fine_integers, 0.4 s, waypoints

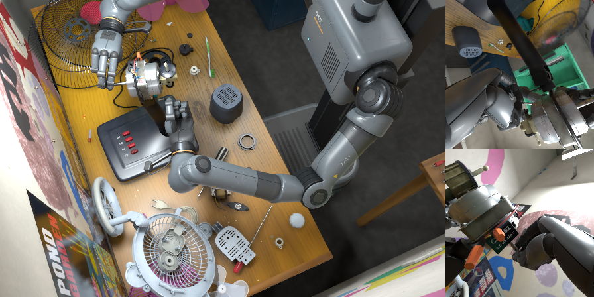R 729 -41 397, 40 71 -58, 15 57 81, 1, tips 17 39 123, 24 56 124, 6 56 123, -14 43 56. L 589 18 355, -3 -81 59, 33 55 77, 0, tips 17 -39 107, 24 -50 109, 6 -45 65, -13 -42 58. Base. Camera 675 587 1384, -16 -35 -93, -94 33 4
72875,-4054,39693,4638,25146,12533,60,1710,3894,12267,2429,5572,12403,560,5637,12343,-1358,4307,5631,58905,1766,35530,9329,1322,-3246,0,1680,-3924,10672,2422,-5023,10853,560,-4482,6535,-1348,-4239,5799,0,0,0

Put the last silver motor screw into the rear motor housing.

72792,-4159,39766,4771,25118,12531,0,2237,6744,10887,2329,4095,11758,560,4316,11668,-1348,4311,5623,59188,1257,36269,9333,1116,-3548,13,1749,-4124,10576,2421,-4718,10651,560,-4490,6537,-1328,-4153,5788,0,4,1
